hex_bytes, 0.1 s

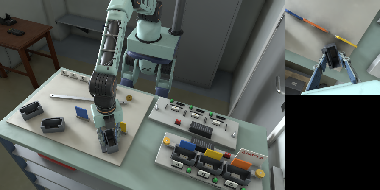R -95 692 461, 0 100 0, 94 0 35, 43. Base. Camera 1616, 3 70 72, 100 -5 0

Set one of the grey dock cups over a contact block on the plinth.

80080178D800800800C21800800800
